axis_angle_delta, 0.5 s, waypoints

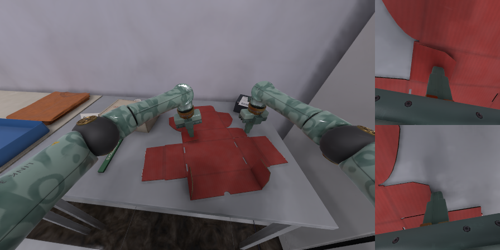R 680 -303 12, 0 -1 -100, 13 -99 1, 0. L 642 -20 25, 2 -18 -98, 13 -97 18, 0. Base. Head 0 40. Camera 214 -1 443, 76 0 -65, 0 -100 0

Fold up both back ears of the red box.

right position: 0.0 1.0 0.2; rotation: 0.43 0.37 0.82 0.2
left position: 0.0 0.0 -1.0; rotation: 1.00 0.05 -0.01 3.7
base: 0.0 0.0 0.0
head: -0.8 0.5
